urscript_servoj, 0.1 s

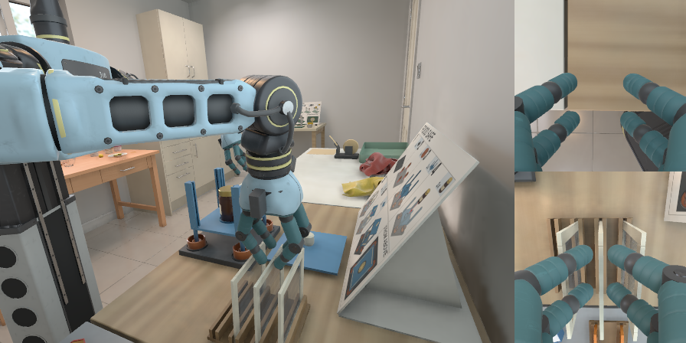R joints 65 64 -70 94 86 -83 57, 493 -316 124, 3 14 -99, 88 -47 -5, 11, tips 19 -13 131, 19 14 131, -19 13 131, -19 -14 131. L joints 46 63 -57 126 -121 74 -61, 456 194 130, 35 -18 -92, -47 -88 -1, 36, tips 19 26 131, 19 -26 131, -19 -26 131, -19 26 131. Torso joints 720. Base. Camera 459 -677 349, 4 96 -26, 100 -6 -6
servoj([1.1393, 1.1140, -1.2208, 1.6493, 1.4952, -1.4507, 0.9915]) # right
rq_move(230) # right
set_thumb([0.019, -0.013, 0.131]) # right
set_index([0.019, 0.014, 0.131]) # right
set_middle([-0.019, 0.013, 0.131]) # right
set_ring([-0.019, -0.014, 0.131]) # right
servoj([0.7992, 1.1068, -0.9927, 2.1971, -2.1147, 1.2938, -1.0591]) # left
rq_move(174) # left
set_thumb([0.019, 0.026, 0.131]) # left
set_index([0.019, -0.026, 0.131]) # left
set_middle([-0.019, -0.026, 0.131]) # left
set_ring([-0.019, 0.026, 0.131]) # left
set_torso([0.720])
set_base([0.000, 0.000, 0.0000])

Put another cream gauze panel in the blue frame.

servoj([1.1234, 1.1094, -1.2278, 1.6442, 1.4812, -1.4315, 0.9906]) # right
rq_move(245) # right
set_thumb([0.019, -0.010, 0.131]) # right
set_index([0.019, 0.010, 0.131]) # right
set_middle([-0.019, 0.008, 0.131]) # right
set_ring([-0.019, -0.010, 0.131]) # right
rq_move(173) # left
set_ring([-0.019, 0.027, 0.131]) # left
set_base([0.000, 0.000, -0.0001])
